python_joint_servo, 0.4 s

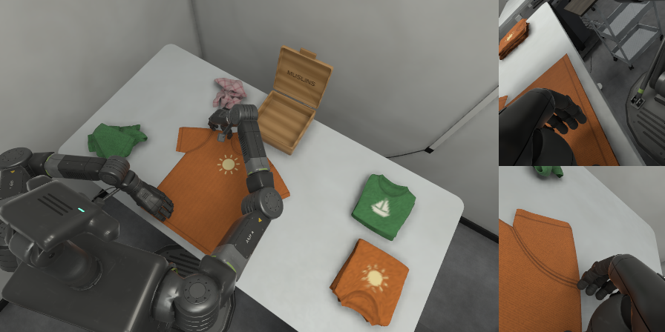R joints 71 15 -52 57 76 -70 -43, 637 -55 37, 0 0 -100, 35 94 0, 55, tips 15 12 124, 21 82 126, 4 82 125, -12 82 122, -28 84 109. L joints 65 48 -78 132 83 -62 -31, 274 62 37, 0 0 -100, 31 95 0, 55, tips 15 -12 124, 21 -82 125, 4 -82 125, -12 -82 121, -27 -84 109. Torso joints 190. Base. Camera 91 -338 1072, 39 12 -91, 28 -96 -1
right.servo_j([1.244, 0.264, -0.901, 0.986, 1.320, -1.217, -0.754])
right.gripper.move(0.055)
right.move_thumb(0.015, 0.012, 0.124)
right.move_index(0.021, 0.082, 0.126)
right.move_middle(0.004, 0.082, 0.125)
right.move_ring(-0.012, 0.082, 0.122)
right.move_little(-0.028, 0.084, 0.109)
left.servo_j([1.142, 0.829, -1.359, 2.303, 1.446, -1.086, -0.541])
left.gripper.move(0.055)
left.move_thumb(0.015, -0.012, 0.124)
left.move_index(0.021, -0.082, 0.125)
left.move_middle(0.004, -0.082, 0.125)
left.move_ring(-0.012, -0.082, 0.121)
left.move_little(-0.027, -0.084, 0.109)
torso.move(0.190)
base.move(0.000, 0.000, 0.000)

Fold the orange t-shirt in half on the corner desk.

right.servo_j([1.237, 0.262, -0.901, 0.978, 1.318, -1.210, -0.763])
right.gripper.move(0.054)
right.move_thumb(0.015, 0.013, 0.124)
right.move_index(0.021, 0.083, 0.125)
right.move_little(-0.028, 0.085, 0.109)
left.servo_j([1.135, 0.826, -1.363, 2.292, 1.439, -1.082, -0.550])
left.gripper.move(0.054)
left.move_ring(-0.012, -0.083, 0.121)
left.move_little(-0.027, -0.085, 0.109)
